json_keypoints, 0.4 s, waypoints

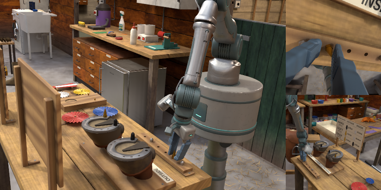R 445 280 23, 3 -20 -98, 16 -97 20, 24. Base. Camera 1004 1180 622, -40 -85 -34, -91 40 5
{"arm": {"points": [441.8, 303.6, 141.0, 441.8, 301.6, 19.0, 448.8, 258.6, 27.8]}, "base": [0.0, 0.0, 0.000]}

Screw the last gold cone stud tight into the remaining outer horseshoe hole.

{"arm": {"points": [441.1, 303.9, 133.5, 441.3, 302.0, 11.5, 448.2, 259.0, 20.3]}, "base": [0.1, 0.0, 0.000]}
